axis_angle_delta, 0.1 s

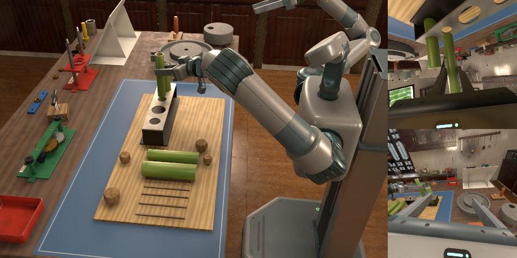R 310 -539 356, 94 14 -31, 6 -97 -25, 128. L 663 -166 229, 80 -47 -37, 50 86 0, 33. Base. Camera 335 1169 996, 12 -78 -61, -99 -14 0

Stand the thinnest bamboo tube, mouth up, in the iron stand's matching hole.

right position: 0.0 0.0 0.0; rotation: -0.68 -0.74 0.06 0.1
left position: 0.1 0.0 -0.9; rotation: 0.02 1.00 -0.05 0.5; gripper: 0.0
base: 0.0 0.0 0.0
